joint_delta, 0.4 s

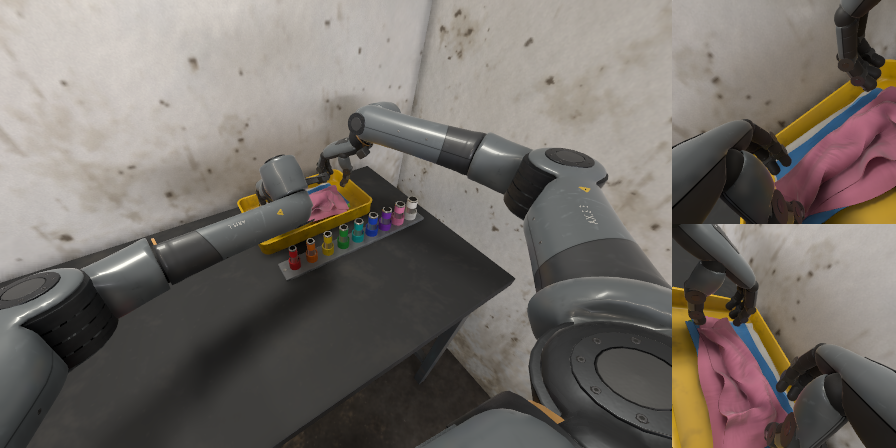R joints 69 65 -64 77 100 -50 -19, 720 -273 896, 7 2 -100, 75 65 6, 37, tips 17 20 123, 26 73 125, 6 73 124, -15 73 121. L joints 77 15 -75 72 33 -78 89, 685 -103 867, 14 -1 -99, -98 -16 -14, 42, tips 17 -18 123, 26 -76 124, 6 -76 124, -15 -77 121. Torso joints 550. Base. Camera 127 -32 1311, 68 -28 -68, -38 -92 0

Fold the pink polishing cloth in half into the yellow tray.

R510515458541380547750499t500500500i500500500m500500500r500500500 L497501500510497493505501t500500500i500500500m500500500r500500500 B500500500
